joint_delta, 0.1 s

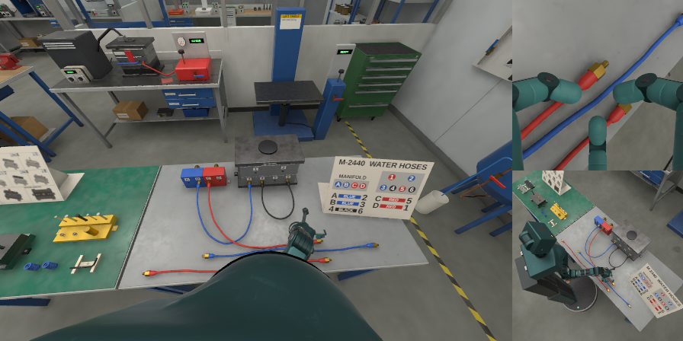R joints 22 -12 118 12 -71 97, 385 -173 58, 21 -59 -78, -69 -65 31, 34, tips 0 -25 136, 21 12 136, -22 13 136. Torso joints 780. Base. Camera 103 17 819, 61 14 -78, 22 -98 0

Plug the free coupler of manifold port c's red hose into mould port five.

R505496487503520491501t500499500i500500500m500500500 B500500500
